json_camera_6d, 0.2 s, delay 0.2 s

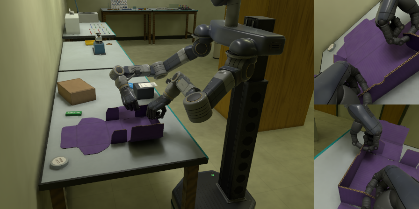R -100 33 1445, 37 80 47, 25 40 -88, 0, tips 17 37 105, 19 51 108, 6 45 63, -10 43 56, -22 42 51. L -9 78 1327, -2 91 42, 97 -8 23, 0, tips 18 -36 106, 19 -52 107, 6 -43 74, -10 -40 66, -21 -39 59. Base. Camera 677, 2 -91 -41
{"right": {"position": [-0.100, 0.033, 1.445], "rotation": [0.894, -0.445, 0.048, 0.245, 0.399, -0.884], "gripper": 0.000, "thumb": [0.017, 0.037, 0.105], "index": [0.019, 0.051, 0.108], "middle": [0.006, 0.045, 0.063], "ring": [-0.010, 0.043, 0.056], "little": [-0.022, 0.042, 0.051]}, "left": {"position": [-0.009, 0.078, 1.327], "rotation": [-0.240, -0.411, 0.880, 0.970, -0.082, 0.227], "gripper": 0.000, "thumb": [0.018, -0.036, 0.106], "index": [0.019, -0.052, 0.107], "middle": [0.006, -0.043, 0.074], "ring": [-0.010, -0.040, 0.066], "little": [-0.021, -0.039, 0.059]}, "base": [0.000, 0.000, 0.000]}

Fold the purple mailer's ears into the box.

{"right": {"position": [-0.099, 0.037, 1.449], "rotation": [0.896, -0.442, 0.044, 0.243, 0.405, -0.882], "gripper": 0.000, "thumb": [0.020, 0.052, 0.098], "index": [0.023, 0.036, 0.096], "middle": [0.006, 0.045, 0.063], "ring": [-0.011, 0.043, 0.056], "little": [-0.021, 0.041, 0.052]}, "left": {"position": [-0.011, 0.082, 1.328], "rotation": [-0.240, -0.411, 0.880, 0.971, -0.083, 0.226], "gripper": 0.000, "thumb": [0.019, -0.051, 0.097], "index": [0.022, -0.037, 0.098], "middle": [0.006, -0.043, 0.069], "ring": [-0.010, -0.040, 0.061], "little": [-0.020, -0.040, 0.055]}, "base": [0.000, 0.000, 0.000]}
